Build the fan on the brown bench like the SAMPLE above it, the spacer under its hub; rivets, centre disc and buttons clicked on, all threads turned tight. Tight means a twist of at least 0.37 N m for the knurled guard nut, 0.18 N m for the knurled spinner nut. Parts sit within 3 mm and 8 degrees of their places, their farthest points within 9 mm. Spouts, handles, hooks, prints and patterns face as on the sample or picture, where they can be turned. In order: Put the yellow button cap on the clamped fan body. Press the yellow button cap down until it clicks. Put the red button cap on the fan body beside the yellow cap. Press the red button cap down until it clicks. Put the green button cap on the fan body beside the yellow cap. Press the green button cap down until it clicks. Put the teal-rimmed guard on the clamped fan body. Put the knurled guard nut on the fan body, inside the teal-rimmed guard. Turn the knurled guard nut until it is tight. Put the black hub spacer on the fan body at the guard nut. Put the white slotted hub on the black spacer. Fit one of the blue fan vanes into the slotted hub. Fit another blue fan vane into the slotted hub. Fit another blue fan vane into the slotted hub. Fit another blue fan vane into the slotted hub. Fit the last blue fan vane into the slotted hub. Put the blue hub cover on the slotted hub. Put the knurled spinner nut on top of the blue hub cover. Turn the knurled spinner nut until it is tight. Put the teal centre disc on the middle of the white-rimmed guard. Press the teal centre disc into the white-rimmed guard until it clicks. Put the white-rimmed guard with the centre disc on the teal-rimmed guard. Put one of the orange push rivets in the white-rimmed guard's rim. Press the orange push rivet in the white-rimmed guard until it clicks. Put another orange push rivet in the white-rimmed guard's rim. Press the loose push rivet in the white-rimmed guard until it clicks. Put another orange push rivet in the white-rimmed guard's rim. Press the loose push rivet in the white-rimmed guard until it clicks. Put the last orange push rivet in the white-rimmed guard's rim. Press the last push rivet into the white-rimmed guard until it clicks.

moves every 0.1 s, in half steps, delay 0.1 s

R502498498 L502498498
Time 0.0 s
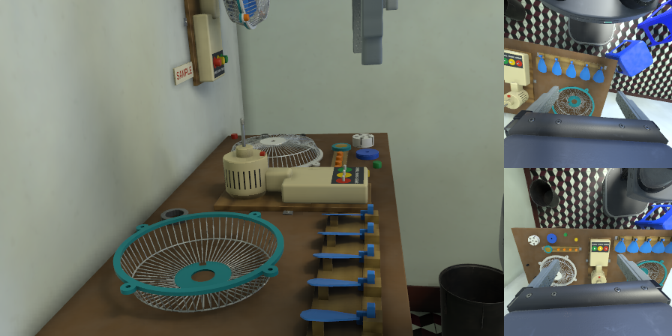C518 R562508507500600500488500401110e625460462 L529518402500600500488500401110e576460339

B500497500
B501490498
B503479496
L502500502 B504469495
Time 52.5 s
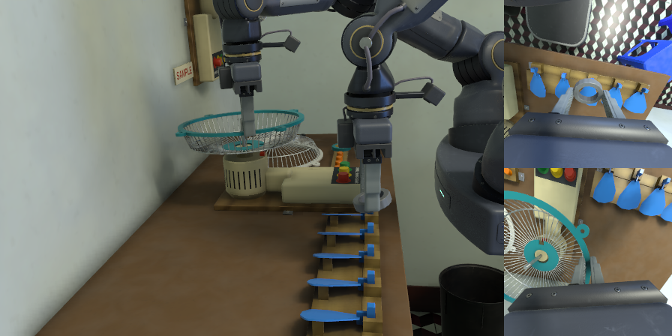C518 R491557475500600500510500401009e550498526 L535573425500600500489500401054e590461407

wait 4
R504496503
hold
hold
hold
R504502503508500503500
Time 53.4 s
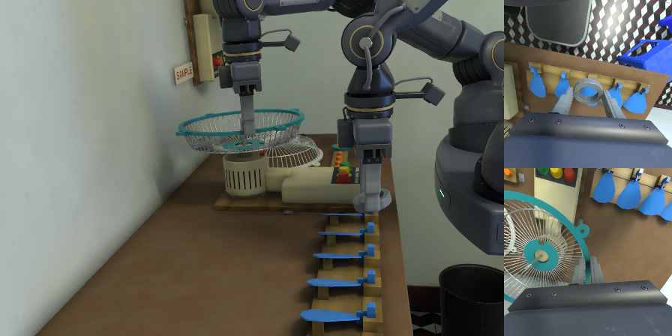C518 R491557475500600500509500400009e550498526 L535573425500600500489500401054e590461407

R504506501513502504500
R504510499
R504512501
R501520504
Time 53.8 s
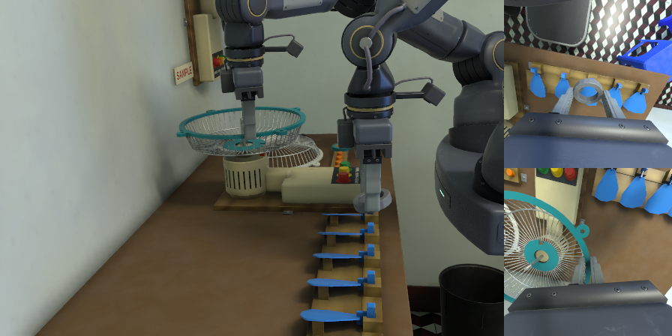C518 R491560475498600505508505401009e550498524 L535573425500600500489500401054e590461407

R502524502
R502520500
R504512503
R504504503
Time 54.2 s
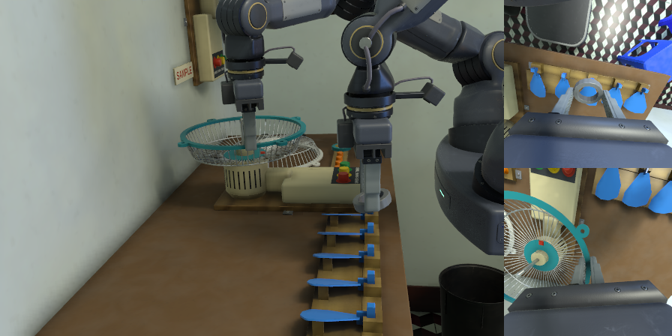C518 R491564475499600505508505400009e550499525 L535573425500600500489500401054e590461407

hold
hold
R502500502500500500520
hold
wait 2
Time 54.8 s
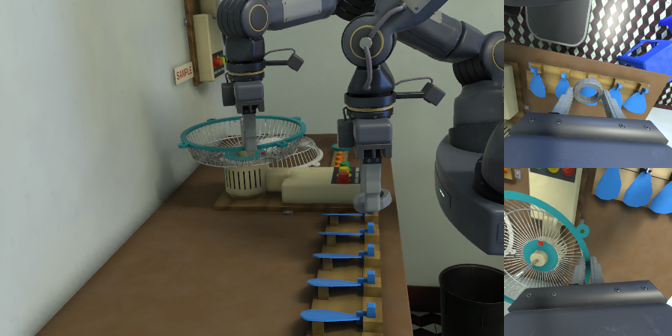C518 R491565475498600505508506401018e550499525 L535573425500600500489500401054e590461407

hold
hold
R504488501 L496494510
R502472500 L488490524500500502500
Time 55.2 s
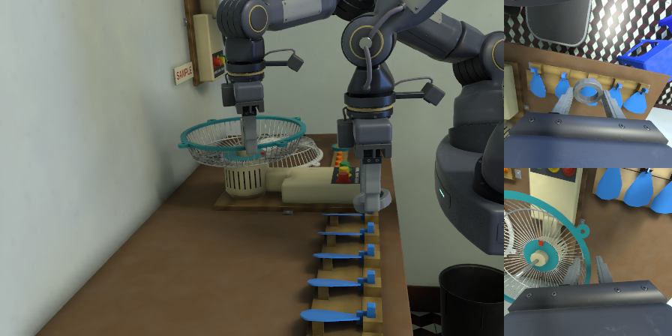C518 R491565475498600506508506401029e550499525 L535573425500600500489500401054e589461407

R506462511500500500503e504492511 L474482544501500506500
R513466529500498500500e509484530 L459472564501500508500
R521474554 L450466579501500508500
R531482578 L445464586503500509500
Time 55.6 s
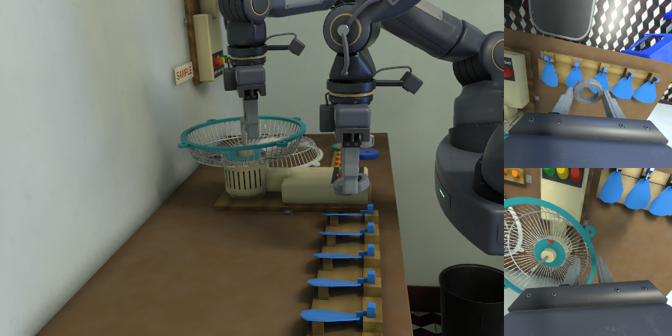C518 R493558479498600506509506401032e551497528 L527569436496600500489500401054e586461409

R537490593498498500500 L444464588502500511500
R540490600 L446466592502500511500
R540492600e542472584 L448468593502500511500
R538496600500498498500e545478581 L446470590500500510500
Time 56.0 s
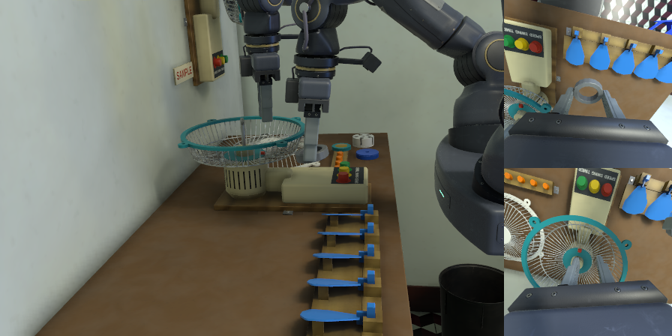C518 R500555499498600505510505401032e559488546 L514562456489599502489500401054e577462416

R538500602e548480573 L446470592500500510500
R537504604500498500500 L447472595502500511500
R536510601498498500500 L449474595502500511500
R534514599 L452474593502500511500
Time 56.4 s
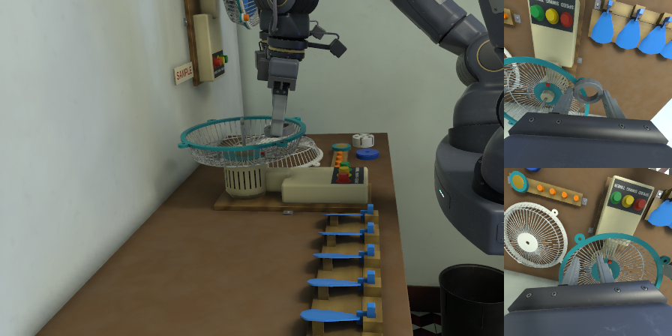C518 R508556522498600504512505401032e570483562 L502555476482598502489500401054e568463428

R532520597500498498500 L452474593503500509500
R532524597 L452476593501500508500
R530528598e545502546 L453482585501500508500
R530532598498500500500 L462492571503500509500
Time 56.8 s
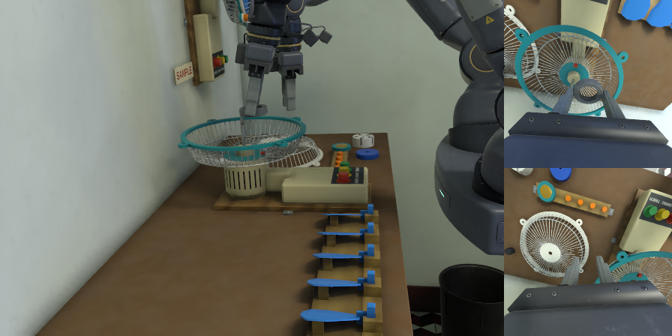C518 R515561544499600504513504401032e582480573 L491550497476597502489500401054e560467442

R528534596 L476512547
R526534596 L490538523501502504500
R524536595 L497554506
R522538595500498500500 L500560498500500500500
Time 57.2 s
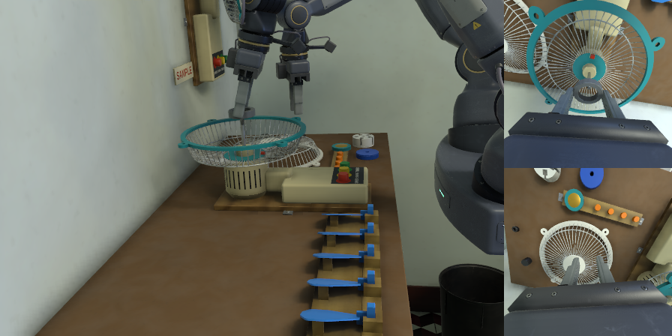C518 R521570568499600503513503401032e592481583 L486557506472596504489500401054e555473452

R520538595498498500500 L501556496
R520540595e514528537 L501548496
R517540592 L502528498
R514542596500500500500 L503512496
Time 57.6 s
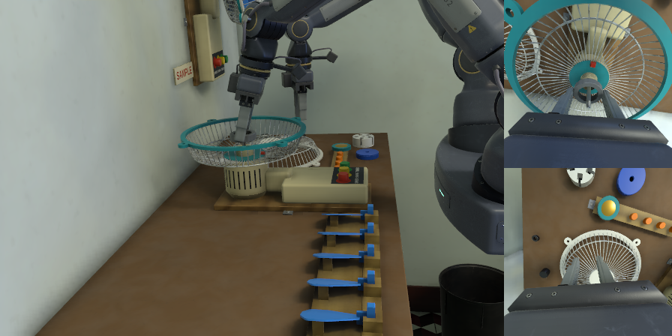C518 R525580590499600501514501401032e596486590 L486568506473596503489500401054e552475454

R513542591
R513542593500500500500
R511542591 L502498498
R510542587500500500500e496552534
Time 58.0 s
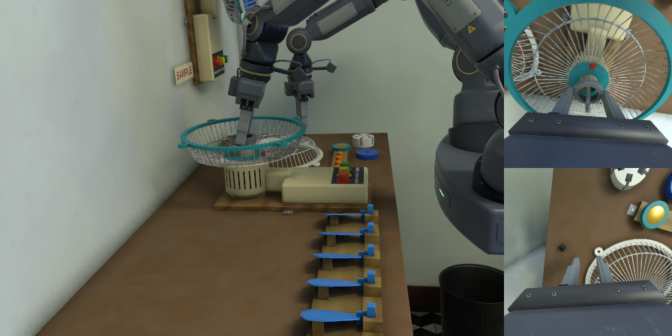C518 R527588608500600500514500401032e597492595 L486568506473596503489500401054e552475454

R508532570
R506522548500500500500
R504510525
R503504509
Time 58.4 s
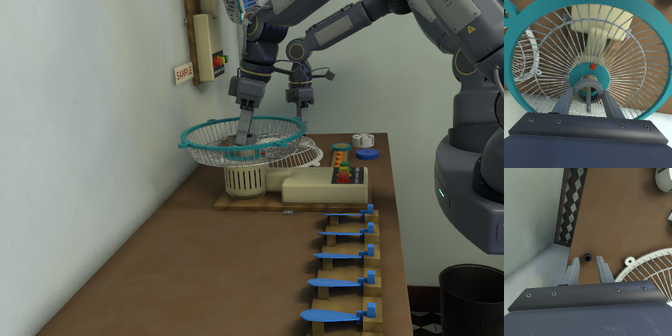C518 R529595622500600500514500401032e596502601 L486568506473596503489500401054e552475454

hold
R500496498
hold
L502502498
L505506497
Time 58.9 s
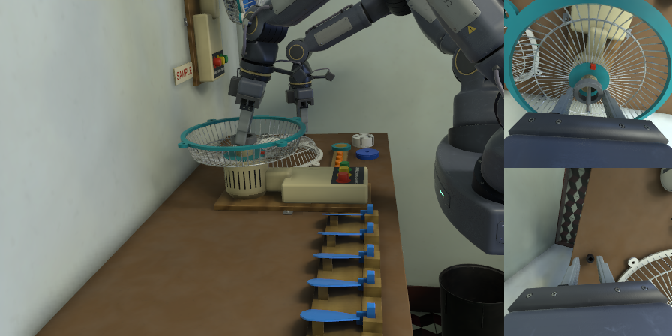C518 R529595623500600500514500401032e596502601 L486568506473596503489500401054e552475454

L505508497
L503510496
L501514496
L501518496
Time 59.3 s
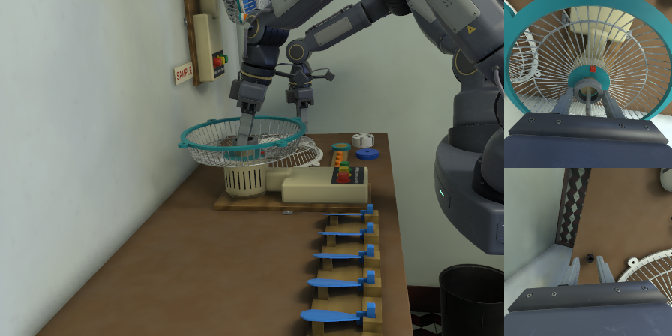C518 R529595623500600500514500401032e596502601 L487570506473596503489500401054e552476455

L502514498
L504506499
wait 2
L504504499500500500510
hold
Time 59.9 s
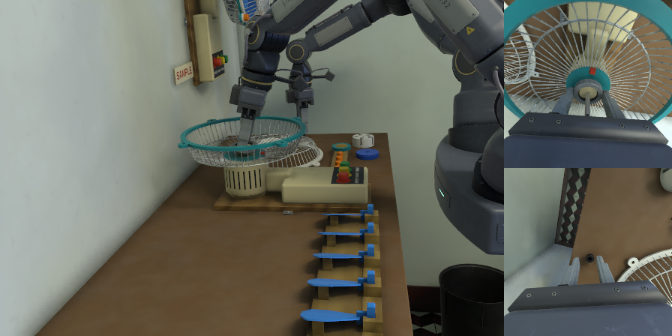C518 R529595623500600500514500401032e596502601 L486572506472596503489500401054e551476455

hold
hold
hold
hold
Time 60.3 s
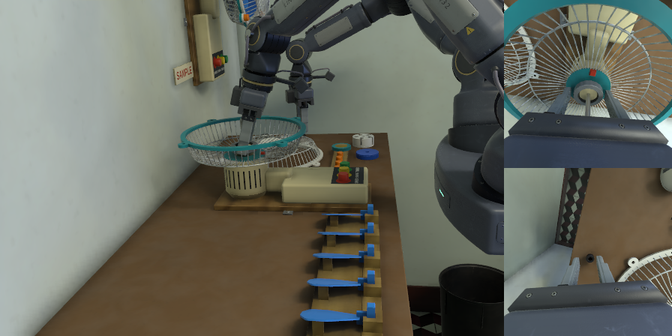C518 R529595623500600500514500401032e596502601 L487573506472596503489500401064e551477456

L501498496500500498500
L503498496499500492500
L502496498498500486500
L504496499497500479500
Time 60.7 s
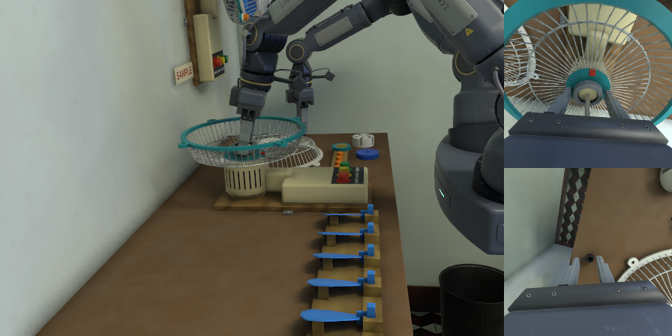C518 R529595623500600500514500401032e596502601 L487573506476597503489500401064e550477455

L505496497498500475500
L504496499498500475500
L504494499497500479500
L504496499499500484500
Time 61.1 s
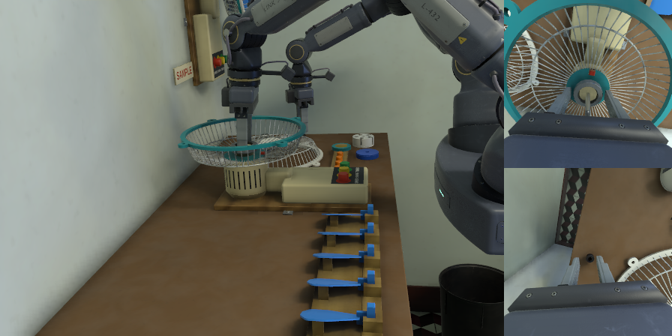C518 R528595623500600500514500401032e596502601 L487572506494600501489500401064e545482455

L503498496500478490500
L503498496501442496500
L502498498500416500500
L502498498500406500500
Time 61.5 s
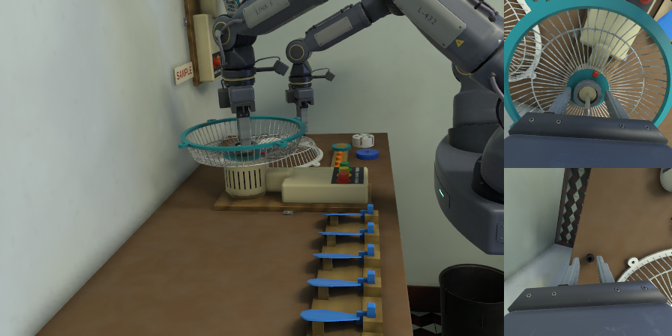C518 R528595623500600500514500401032e596502601 L488572506500600500518500402064e543484457

L500498498500408500500
L500498498500406500500
L502500498500406500500
L501500496500408500500
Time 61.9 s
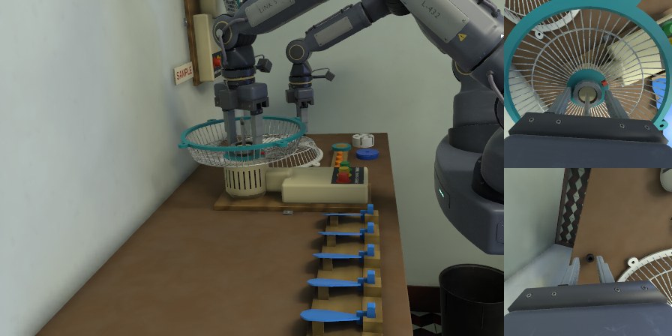C518 R529595623500600500514500401032e596502601 L488572506500600500578500438064e546483462

L501498496500410500500
L502498498500410502500
L502498498500406502500
L502498498500406500500
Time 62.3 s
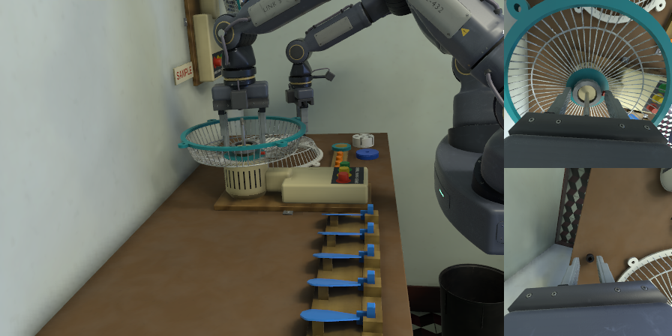C518 R529595623500600500514500401032e596502601 L488572506500600500600500503064e549483466

L500498498500428500500
L500500498500468500500
L502500498502492500500
hold
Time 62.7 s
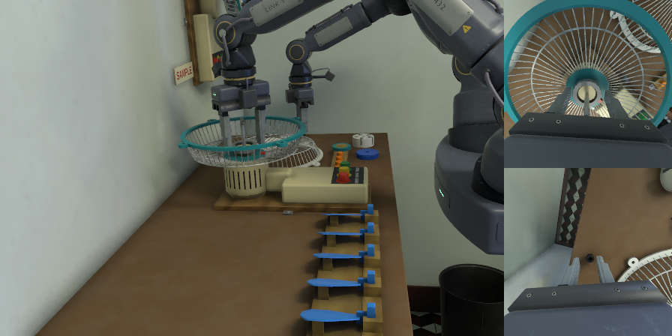C518 R529595623500600500514500401032e596502601 L488572506500600500590500543064e552483470

L501498496500500500484
hold
hold
L502498498
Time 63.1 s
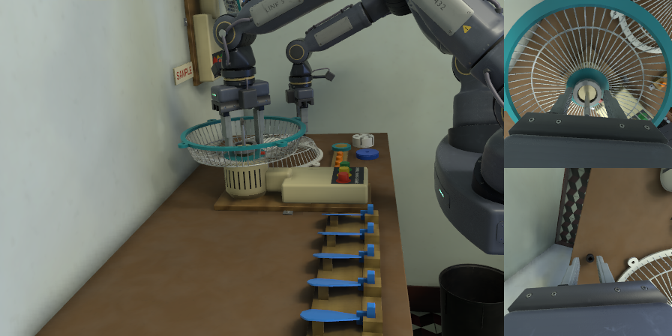C518 R528595623500600500514500401032e596502601 L487572505500600500590500544055e552483470

hold
hold
L504498499500524500493
L504500499500566500504
L504500499500594500500
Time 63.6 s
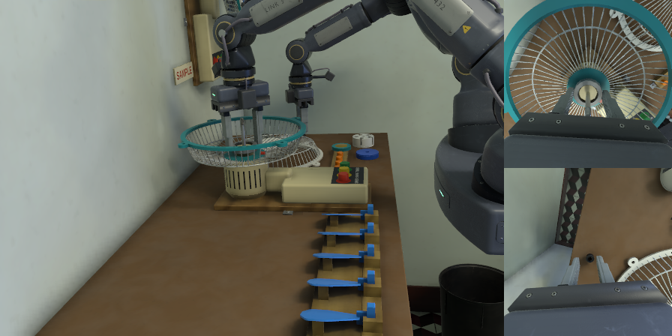C518 R528595623500600500514500401032e596502601 L487572505500600500593500537054e551483470

L504500499500604500500
L506500499500604500500
L506500499500602500500
L506500499500606500500e476506472
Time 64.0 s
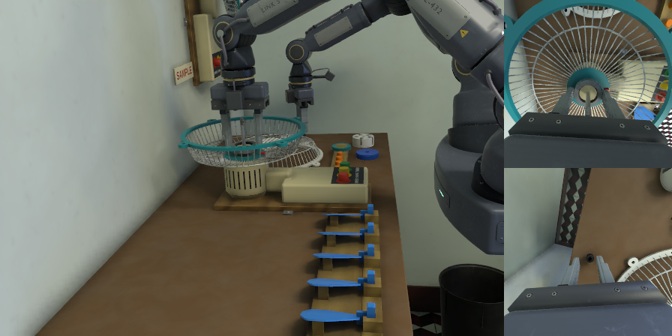C518 R528595623500600500514500401032e596502601 L487572505500600500594500465054e548483465

L506500499500606498500
L506500499500604498500
L506500499500604498500
L506500499500604498500
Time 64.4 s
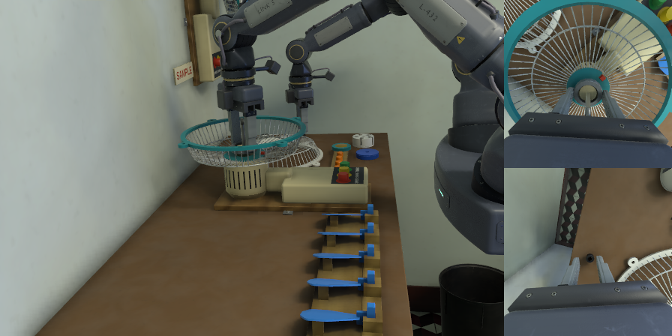C518 R528595623500600500514500401032e596502601 L487572505499600500541500409054e544484459

L506500499500606498500
L506500499500606498500
L507500497498606498500
L507500497498606500500
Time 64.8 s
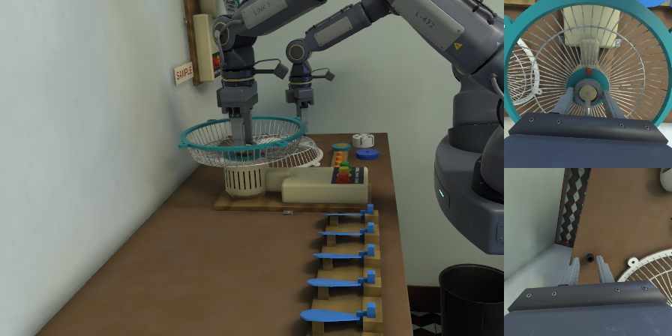C518 R528595623500600500514500401032e596502601 L487572506499600501465500406054e541485454

L507500497498604500500
L507500497498604500500
L507500497498602500500
L507500497498604500500
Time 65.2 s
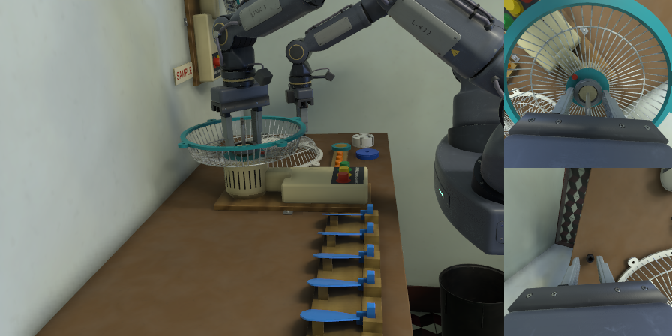C518 R528595623500600500514500401032e596502601 L487572506499600501409500459054e538488450

L507500497498604500500
L507500497500606500500
L505500497500604500500
L505500497500604500500
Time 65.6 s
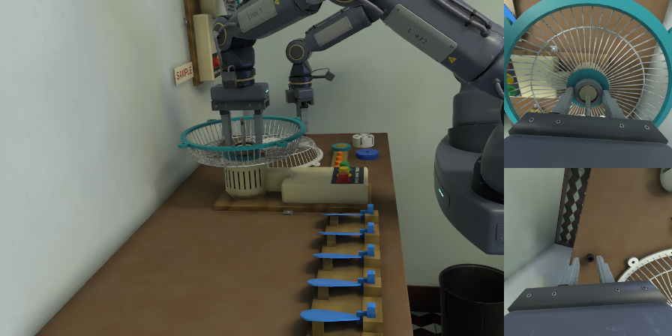C518 R528595623500600500514500401032e596502601 L487572506500600500406500535054e535490447

L505500497500604500500
L505500497500606500500
L505500497500604500500
L504500499500604500500e482524485
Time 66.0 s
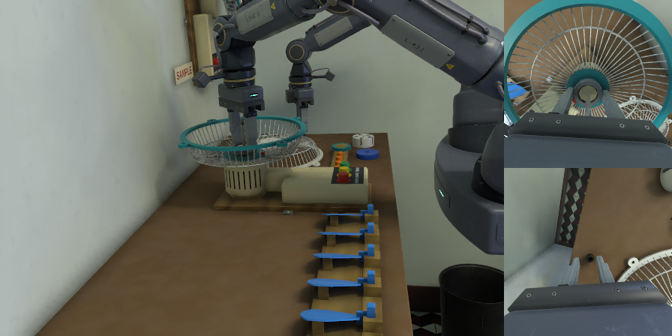C518 R529595623500600500514500401032e596502601 L487572506500600500459500591054e532493444

L504500499500606500500
L504500499500582500500
L504500499500538500500
hold
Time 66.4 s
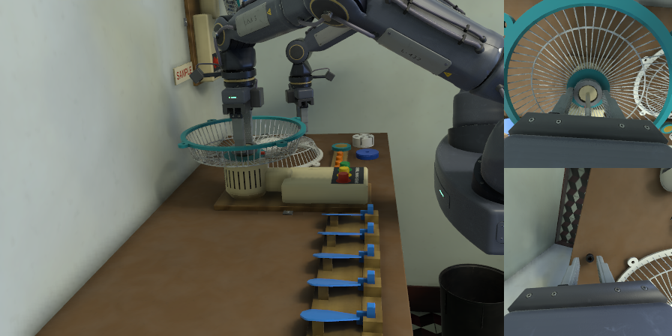C518 R528595623500600500514500401032e596502601 L487572505499600500531500595054e529497440

hold
L504500499500500498510
hold
hold
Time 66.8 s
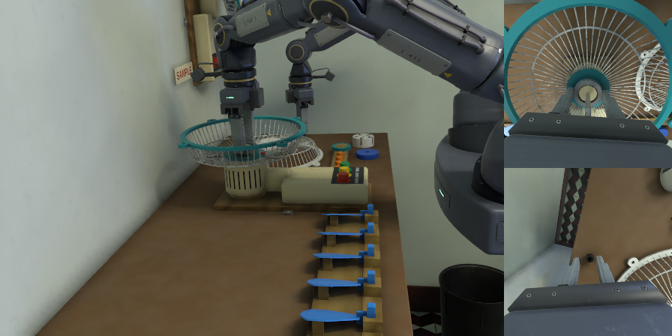C518 R528595623500600500514500401032e596502601 L487572505499600500533500594054e529497440

hold
hold
hold
L501498496500494500500
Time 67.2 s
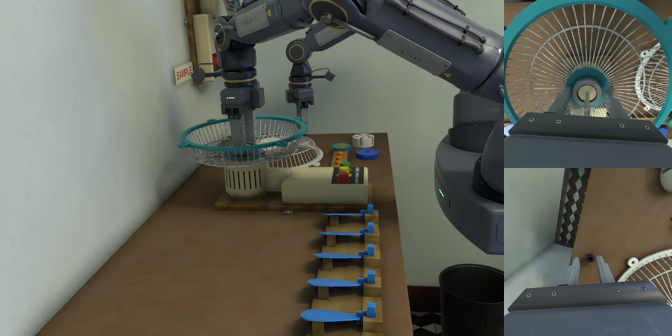C518 R529595623500600500514500401032e596502601 L488573506500600500533500594064e529497440

L501498496500456500500
L502496498500416500500
L502496498500400500500
L500498498500396500500
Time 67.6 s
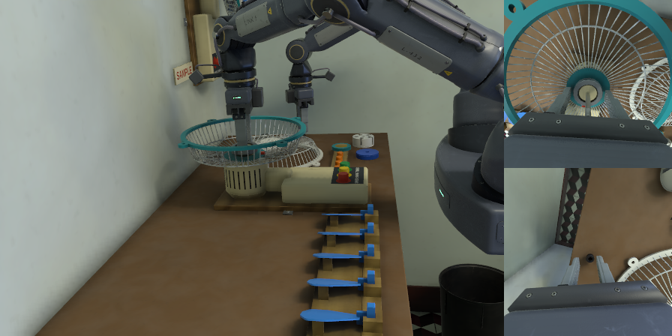C518 R529595623500600500514500401032e596502601 L488573506500600500501500600064e530496442

L500498498500394500500
L502498498500394500500
L502498498500394500500
L502498498500394500500
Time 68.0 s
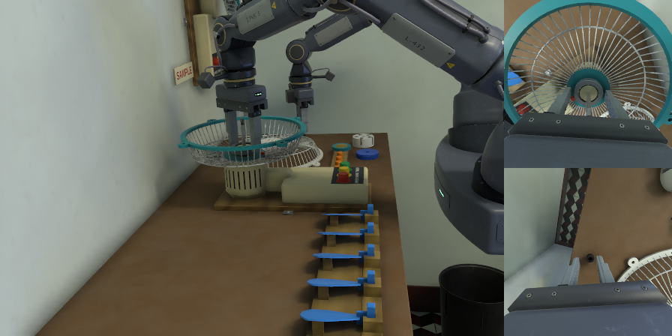C518 R529595623500600500514500401032e596502601 L488572506500600500422500563064e534491446

L500498498500396500500
L501498496500396500500
L503498496500396500500
L502500498500396500500e510492514
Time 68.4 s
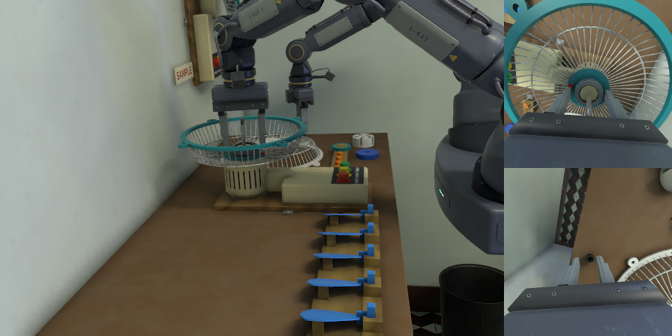C518 R529595623500600500514500401032e596502601 L488572506500600500400500498064e536489449

L502500498500394500500
L500498498500396500500
L500498498500394500500
L502498498500394500500
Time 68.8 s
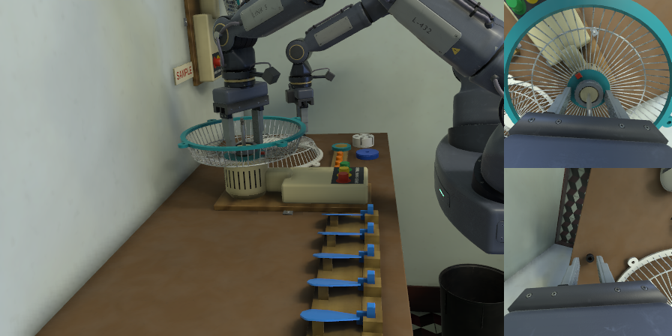C518 R529595623500600500514500401032e596502601 L488572506500600500432500427064e539487452

L503498496500396500500
L501498496500394500500
L500498498500396500500
L502498498500394500500
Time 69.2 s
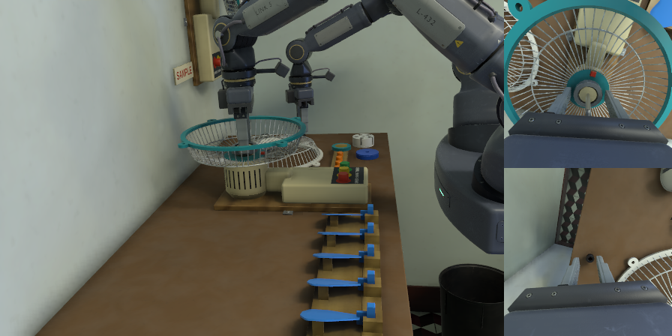C518 R529595623500600500514500401032e596502601 L488572505500600500505500400064e542485457

L502500498500396500500
L502500498500394500500
L502498498500398502500
L502498498500398502500
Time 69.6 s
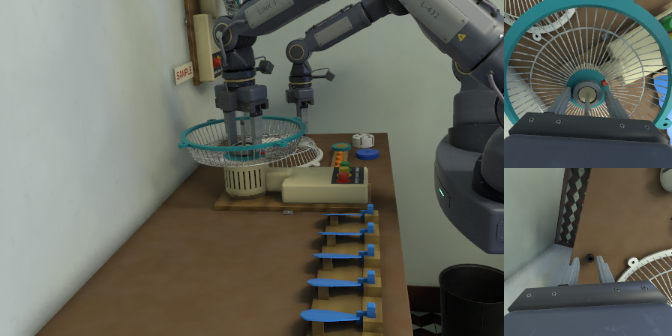C518 R529595623500600500514500401032e596502601 L488572506500600500576500435064e546484462

L500498498502396500500
L500498498502400500500
L501498496500440500500
L503500496500478500500
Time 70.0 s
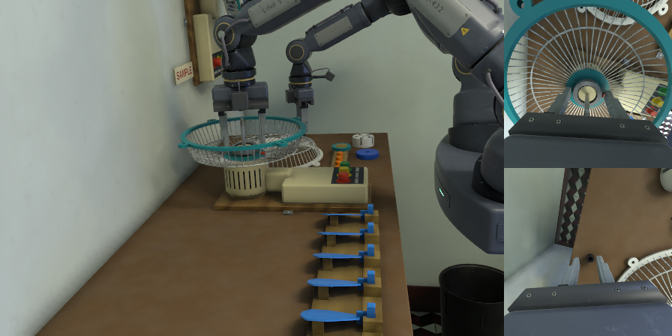C518 R529595623500600500514500401032e596502601 L488572506500600500600500506064e550483467

hold
L502498498500502500484
hold
hold
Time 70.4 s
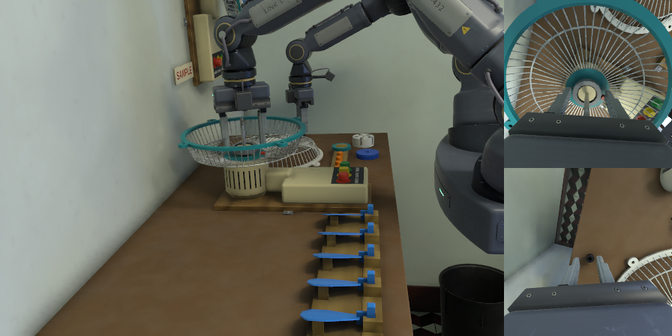C518 R529595623500600500514500401032e596502601 L488572506500600500599500516064e550483468

hold
hold
hold
L504498499500506500500
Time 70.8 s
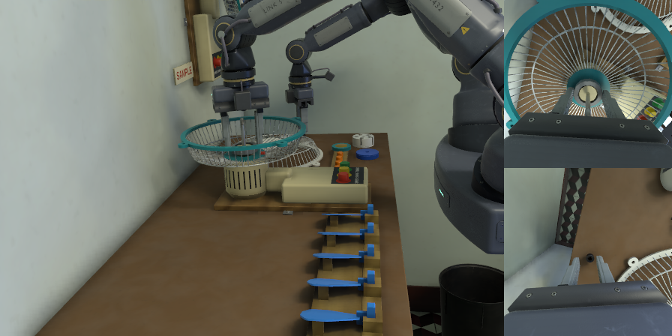C518 R528595623500600500514500401032e596502601 L487572505499600500599501515054e550483468

L504500499500544500492
L506500499500584500500
L506500499500600500500
L506500499500604500500e479506470
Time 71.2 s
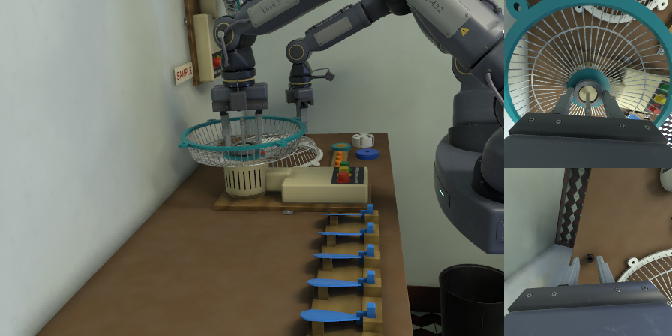C518 R528595623500600500514500401032e596502601 L487572505499600500599501484054e549483466

L506500499500604500500
L506500499500606498500
L506500499500604498500
L506500499500604498500
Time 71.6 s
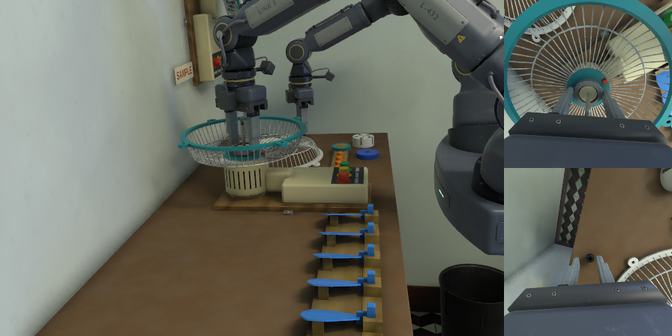C518 R528595623500600500514500401032e596502601 L487572505499600500550500414054e544484459

L506500499500606498500
L506500499500606498500
L506500499498604498500
L506500499498604500500
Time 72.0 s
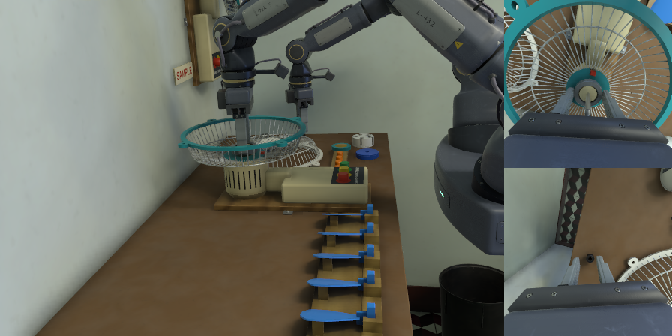C518 R528595623500600500514500401032e596502601 L487573506499600501484500401054e541485455

L506500499498604500500
L506500499498606500500
L506500499498602500500
L506500499498604500500
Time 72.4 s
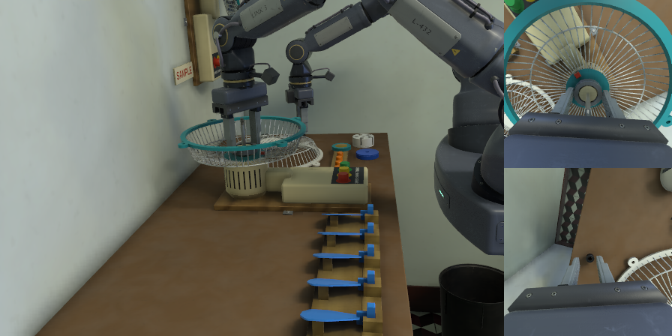C518 R528595623500600500514500401032e596502601 L487573506500600501419500442054e538487451

L506500499500606500500
L506500499500604500500
L506500499500604500500
L506500499500604500500
